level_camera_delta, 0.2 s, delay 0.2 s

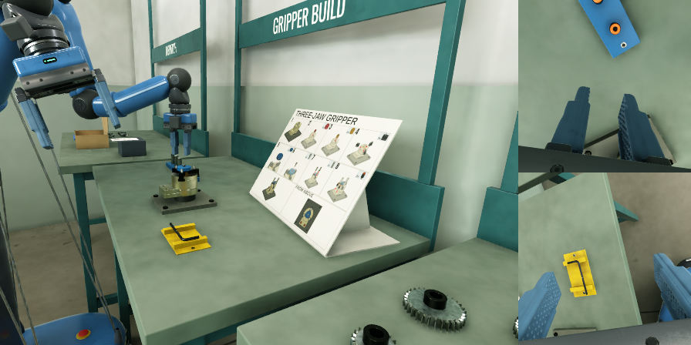R -284 66 510, 39 91 -15, -86 30 -42, 94. L -249 190 1022, 0 100 0, 98 0 -20, 31. Base. Camera 305, 1 24 97, 100 -3 0

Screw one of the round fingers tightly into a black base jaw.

R500500500 L476513586500413500500 B500500500
